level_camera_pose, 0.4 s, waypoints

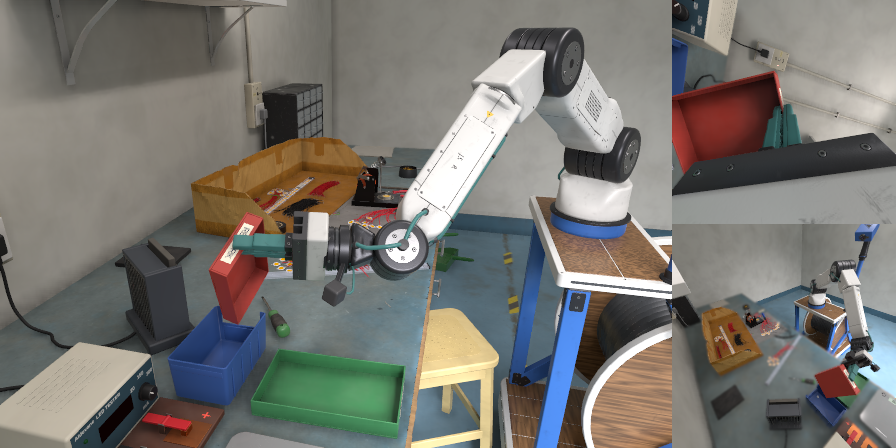R -135 282 622, -100 -6 -2, 7 -84 -54, 1. Camera 538, 0 37 93, 100 0 0
R466570405400494498507416446001

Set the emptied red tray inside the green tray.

R468568406403523504478413455000
